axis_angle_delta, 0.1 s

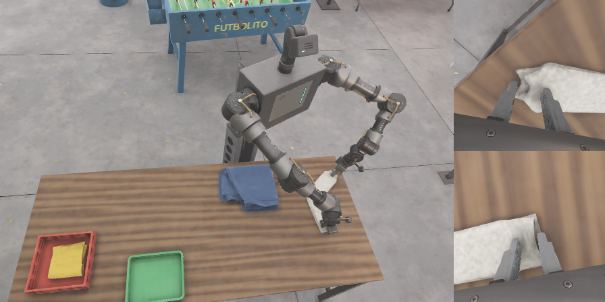R 617 17 828, 7 33 -94, 92 -39 -7, 25. L 400 282 827, -10 -18 -98, 23 -96 15, 36. Base. Camera 717 -806 2239, -44 36 -82, 55 83 8

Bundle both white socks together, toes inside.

right position: 0.3 -0.1 0.1; rotation: 0.57 -0.82 0.01 0.7; gripper: 3.4
left position: -0.1 0.4 0.0; rotation: 0.99 0.16 0.00 1.6; gripper: 4.4
base: 0.0 0.0 0.0
